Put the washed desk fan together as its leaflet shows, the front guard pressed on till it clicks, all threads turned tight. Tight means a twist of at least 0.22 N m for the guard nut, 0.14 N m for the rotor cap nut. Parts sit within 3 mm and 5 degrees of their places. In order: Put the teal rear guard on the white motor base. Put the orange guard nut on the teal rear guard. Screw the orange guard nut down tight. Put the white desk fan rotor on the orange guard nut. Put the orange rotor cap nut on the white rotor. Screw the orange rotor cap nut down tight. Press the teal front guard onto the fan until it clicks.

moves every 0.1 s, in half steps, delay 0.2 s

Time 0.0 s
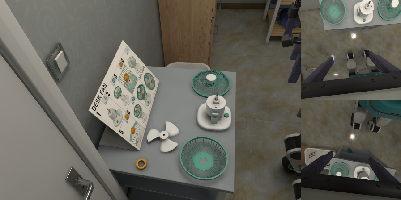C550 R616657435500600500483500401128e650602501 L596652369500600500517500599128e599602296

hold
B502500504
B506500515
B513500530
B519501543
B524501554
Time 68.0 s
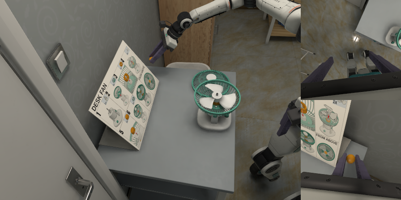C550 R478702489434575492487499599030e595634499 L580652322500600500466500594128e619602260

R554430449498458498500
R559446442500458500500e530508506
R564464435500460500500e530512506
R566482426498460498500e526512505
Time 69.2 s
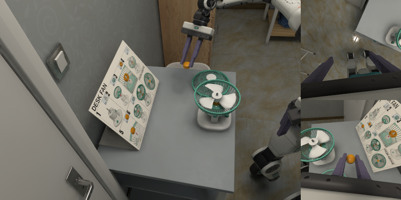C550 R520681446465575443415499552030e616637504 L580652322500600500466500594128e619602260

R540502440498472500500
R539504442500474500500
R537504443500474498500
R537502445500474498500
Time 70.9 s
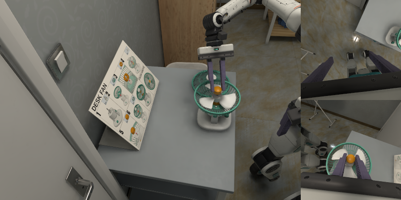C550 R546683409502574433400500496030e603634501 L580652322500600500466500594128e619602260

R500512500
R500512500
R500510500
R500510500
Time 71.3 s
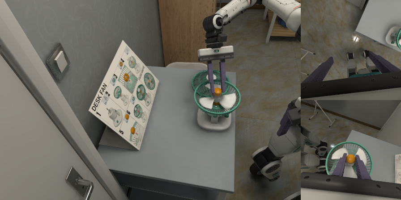C550 R546686409502574433400500496030e603634501 L580652322500600500466500594128e619602260

R500508500
R500506500
hold
hold
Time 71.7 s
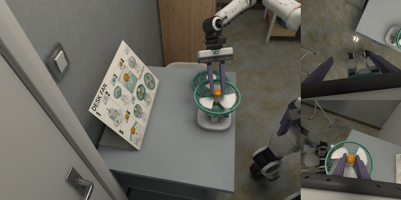C550 R546687408502574433400500497030e603634501 L580652322500600500466500594128e619602260

R500500500
hold
hold
hold
R500500500500500500520
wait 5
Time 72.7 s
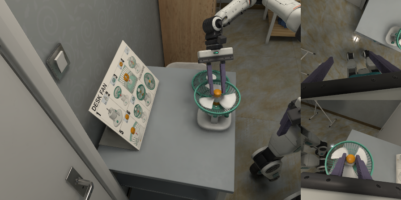C550 R546687408503574433400500496045e603634501 L580652322500600500466500594128e619602260

R500502500504496501500
R502504502515490501500
R503504503525482503500
R503502503536474504500
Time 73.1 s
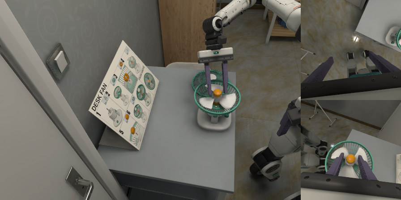C550 R546687408503575434400500495050e602634501 L580652322500600500466500594128e619602260

R503500503545468509500
R501500504548464512500
R501498504548464514500
R497496505545462519500
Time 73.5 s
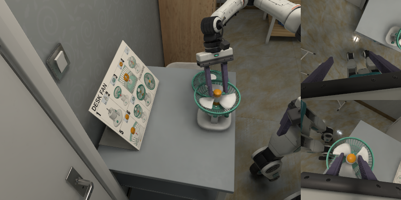C550 R547688409510590457403500477050e589631496 L580652322500600500466500594128e619602260

R497496503537456520495e445472453
R498498502526442517500
R498500502517426513500
R498504500508412507500
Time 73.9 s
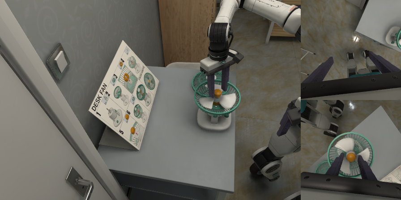C550 R547687410505600492414500448050e573626485 L580652322500600500466500594128e619602260

R500504500502404502500
R500504500500400500500
R500504500500400500500e503496503
R500504500500402500500
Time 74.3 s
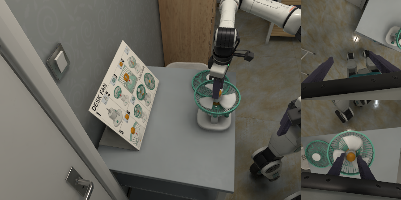C550 R546687410500600501463501407045e570626481 L580652322500600500466500594128e619602260

R500504500500410500500
R500504500500428500500
R500502500500452500500
R500500500500478500500
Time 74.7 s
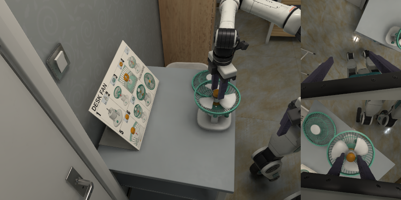C550 R546688410500600500536500407045e570626481 L580652322500600500466500594128e619602260

hold
hold
R500500500500500500460
R500500500500500500460
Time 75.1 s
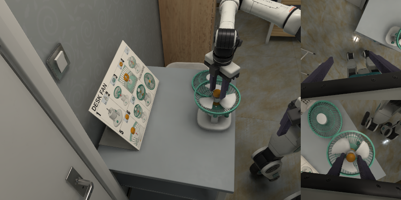C550 R546689410500600500555500417045e570626481 L580652322500600500466500594128e619602260

R500500500500500500460
hold
R500500500500500500469
hold
R500500500500516500500
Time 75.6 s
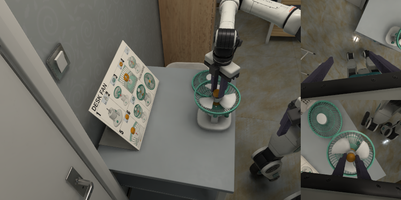C550 R546689410500600500556500417030e570626481 L580652322500600500466500594128e619602260

R500502500500556500500
R500502500500588500500
R500502500500600500500e500496500
R500502500500600498500
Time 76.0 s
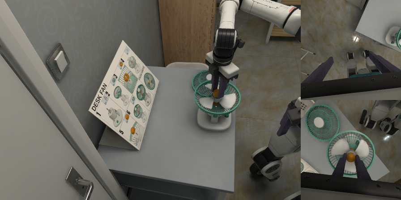C550 R546689410500600500538500408030e570626481 L580652322500600500466500594128e619602260

R500502502500600500500
R500502502500600500500e502496502
R500502502500602500500
R500502502500602500500
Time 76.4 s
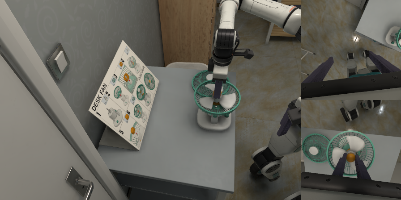C550 R546689410500600500464500407030e570626481 L580652322500600500466500594128e619601260

R500502502500600500500
R500502502500600500500e502492502
R500502502500600500500
R500502502500602500500
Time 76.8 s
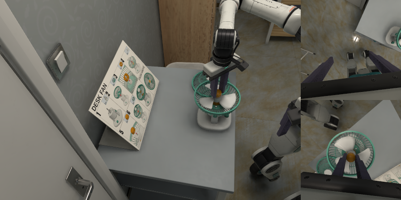C550 R546689410500600500409500459030e570625481 L580652322500600500466500594128e619602260

R500502502500602500500
R500502502500600500500
R500502502500600500500
R500502502500600500500e502494502
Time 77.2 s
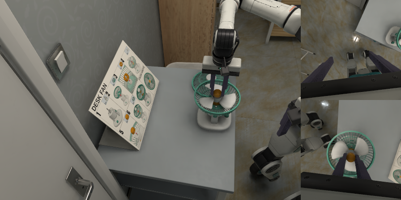C550 R546689410500600500406500534030e570625481 L580652322500600500466500594128e619602260

R500502502500602500500
R500502502500602500500
R500502502500600500500
R502502502500600500500
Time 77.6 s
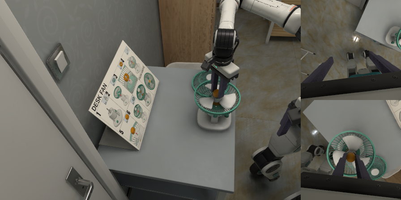C550 R546689410500600500457500590030e570624482 L580652322500600500466500594128e619601260

R502502502500600500500e502492500
R502502502500600500500
R502502502500602500500
R502502502500602500500
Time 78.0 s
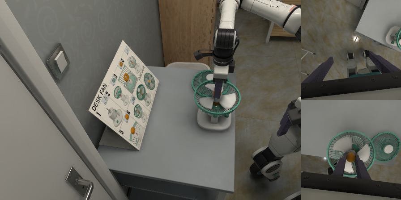C550 R546689410500600500532500595030e571624482 L580652322500600500466500594128e619602260

R500502500500600500500
R500502500500584500500
R500502500500544500500
R500502500500512500500
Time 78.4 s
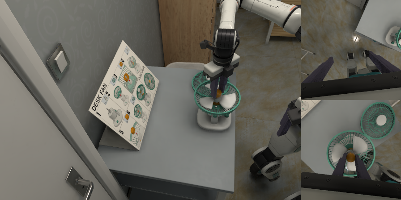C550 R546689410500600500589500545030e570624482 L580652322500600500466500594128e619602260

hold
hold
R500502500500500500515
hold
hold
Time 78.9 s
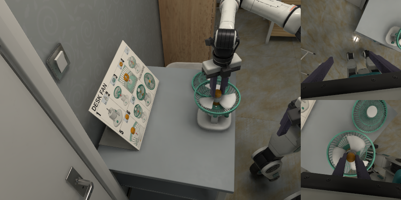C550 R546689410500600500596500526030e570624481 L580652322500600500466500594128e619602260

hold
R500500500
hold
R500500500500482500500
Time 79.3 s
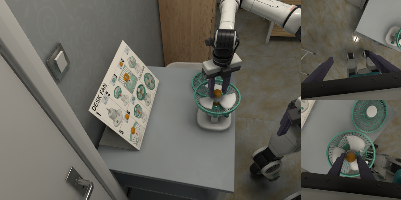C550 R546689410500600500596500526045e570624481 L580652322500600500466500594128e619602260

R500500500500442500500e500496498
R500500500500410500500
R500500500500398500500
R500500500500396500500
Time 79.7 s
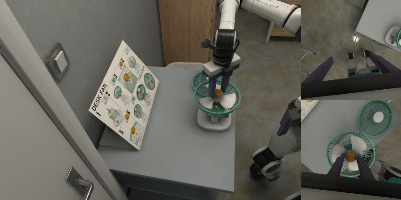C550 R546689410500600500585500553045e570623482 L580652322500600500466500594128e619601260

R500500500500396500500e500498498
R500500500500396500500
R500500500500396500500
R500500500500396500500
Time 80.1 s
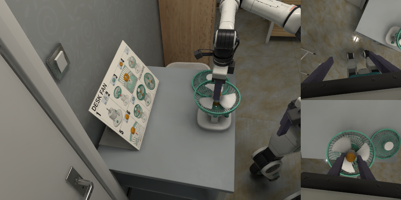C550 R546689410500600500521500598045e570624481 L580652322500600500466500594128e619601260

R500500500500396500500e500498498
R500500500500396500500
R500500500500396500500
R500500500500396500500
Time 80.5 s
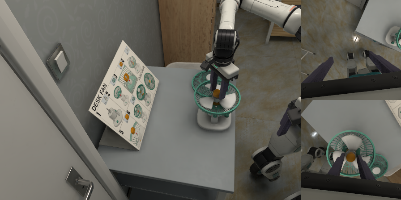C550 R546689410500600500444500583045e570624481 L580652322500600500466500594128e619602260

R500500500500396500500
R500500500500396500500e500498498
R500500500500396500500
R500500500500396500500
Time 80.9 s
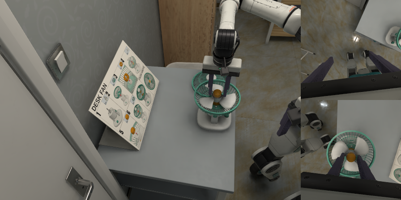C550 R546689410500600500402500518045e570625481 L580652322500600500466500594128e619602260

R500500500500396498500
R500500500500396500500e500498498
R500500500500398500500
R500500500500398500500
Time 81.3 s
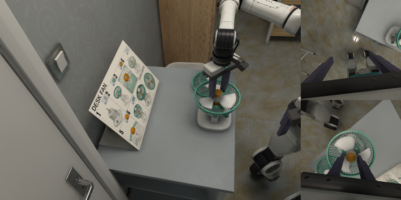C550 R546689410500600500419500442045e570626482 L580652322500600500466500594128e619601260

R500500500500396500500
R500500500500396500500
R500500500500396500500e500496498
R500500500502396500500
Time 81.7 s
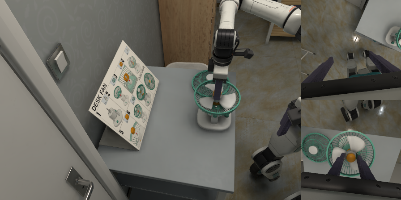C550 R546689410500600500485500401045e570626482 L580652322500600500466500594128e619601260

R500500500500396500500
R500500500500412500500
R500500502500454502500
hold
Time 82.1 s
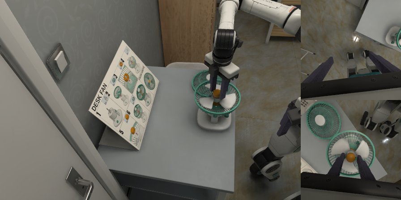C550 R546689410500600500559500419045e570626481 L580652322500600500466500594128e619602260

R500500500500498500500
R500500500500500500460
R500500500500502500460
R500500500500500500460
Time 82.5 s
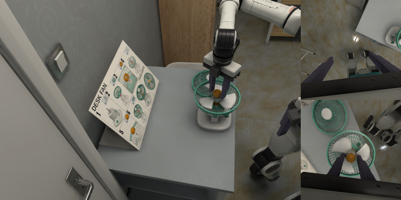C550 R546689410500600500569500427045e570627482 L580652322500600500466500594128e619602260

R500500500500500500463
hold
hold
R500500500500506500500
R500500500500520500500
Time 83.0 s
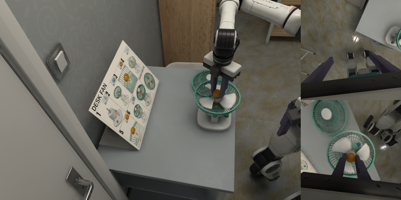C550 R546689410500600500568500427031e570627482 L580652322500600500466500594128e619602260

R500500500500530500500
R500500500500534500500
R500502500500534500500
R500502500500534500500e500494498
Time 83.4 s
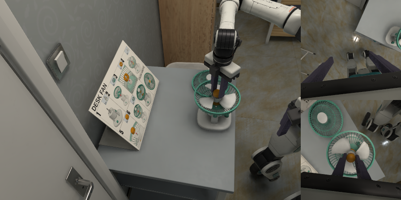C550 R546689410500600500555500417031e570627482 L580652322500600500466500594128e619602260

R498502500500544500500
R498502500500572500500
R498502500500594500500
R498502500500602500500
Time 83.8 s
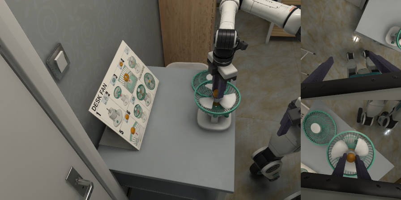C550 R547689410500600500525500403031e570626482 L580652322500600500466500594128e619601260

R498502500500604500500e503492503
R498502502500604500500
R498502502500604500500
R498502502500604500500
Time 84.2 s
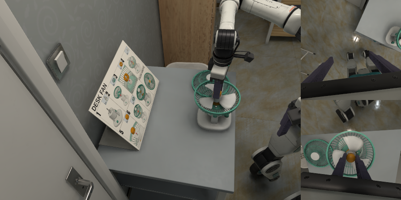C550 R547689410500600500450500414031e570625481 L580652322500600500466500594128e619602260

R498502502500604500500
R500502502500604500500e503496503
R500502502500604500500
R500502502500604500500
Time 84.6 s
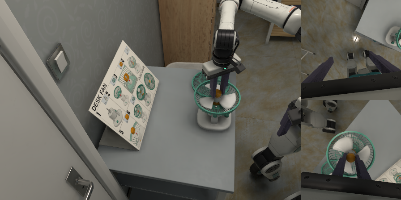C550 R546689410500600500403500476031e570626481 L580652322500600500466500594128e619602260

R501502504500604500500
R501502504500604500500e505494505
R501502504500602500500
R502502502502602500500
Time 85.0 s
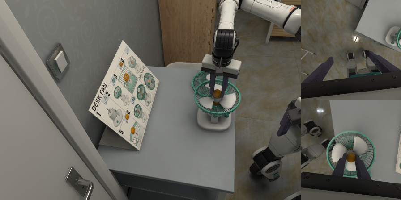C550 R546689410500600500415501553031e570625481 L580652322500600500466500594128e619602260

R502502502502604500500
R502502502500604500500
R502502502500604500500e502492500
R502502502502604500500
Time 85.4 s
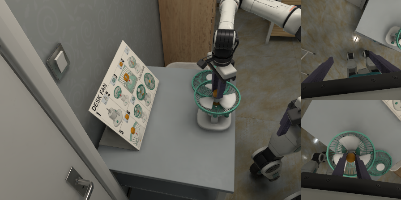C550 R546689410500600500478500597031e570624481 L580652322500600500466500594128e619602260

R502502502502602500500
R502502502500602500500
R502502500500604500500
R502502500500604498500
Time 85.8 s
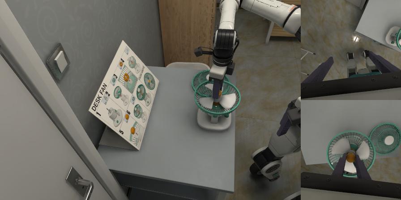C550 R546689410500600500554500584031e571624482 L580652322500600500466500594128e619602260

R502502500500586498500e500494498
R502502500500546500500
R502502500500514500500
hold
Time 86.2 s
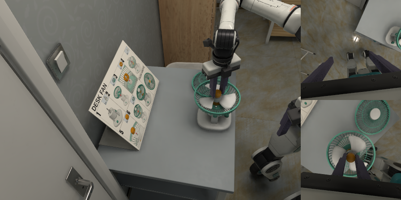C550 R546689411500600500595500532031e571623482 L580652322500600500466500594128e619602260

hold
R502502500500498498514
hold
hold
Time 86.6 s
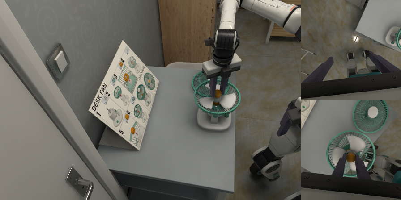C550 R546689411500600500596500529031e571623482 L580652322500600500466500594128e619602260

hold
R500502500500500500500
hold
R500500500500482500500
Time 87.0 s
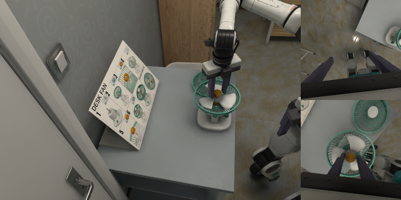C550 R547690411500600500596500529045e571623482 L580652322500600500466500594128e619602260

R500498500500442500500
R500498500500422500500
R500500500500436500500
R498500500500456500500
